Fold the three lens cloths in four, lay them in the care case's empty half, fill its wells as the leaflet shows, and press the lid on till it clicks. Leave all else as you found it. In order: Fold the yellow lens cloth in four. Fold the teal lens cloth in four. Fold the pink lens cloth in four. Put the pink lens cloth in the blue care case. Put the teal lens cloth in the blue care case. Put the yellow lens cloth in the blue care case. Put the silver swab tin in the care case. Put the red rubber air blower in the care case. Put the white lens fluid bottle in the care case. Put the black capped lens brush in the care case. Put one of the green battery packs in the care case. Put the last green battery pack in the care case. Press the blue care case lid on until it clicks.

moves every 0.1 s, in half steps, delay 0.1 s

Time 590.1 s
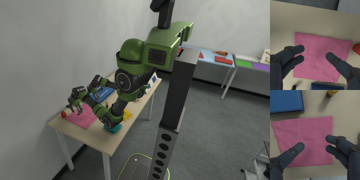C534 R412714522500600499590500457042t500470645i512529646m488529646e512667501 L389714477500600499407500538043t500530646i512471647m488471647e472666419

R460492528 L474496531501504502500
R470494521 L482496523
R478496516 L486496517
R489496509 L493496509500502500500
hold
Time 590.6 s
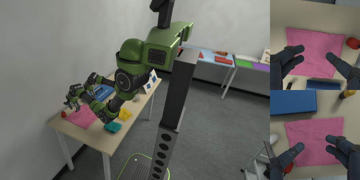C534 R404713528500600499590500457042t500470645i512529646m488529646e505664503 L384713483500600500408500540043t500530646i512471647m488471647e468663423

hold
hold
hold
R502506499e494506501 L502508499e496506502
R502520499e494518501 L502520499e496520502
R502538499e494534501 L502538499e496536502
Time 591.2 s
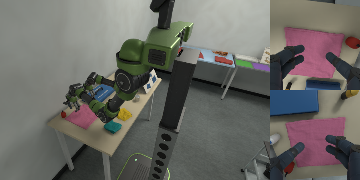C534 R404715528500600500590500457042t500470645i512529646m488529646e505665503 L383715484500600500408500540043t500530646i512471647m488471647e467664423

R502552499e496544502 L502552499e498546501
R502558499e496548502 L502560499e498550501
R502558499e496548502 L502558499e498550501
R502552499e496548500 L502552499e496548502
R502548499e496548500 L502546499e496548502
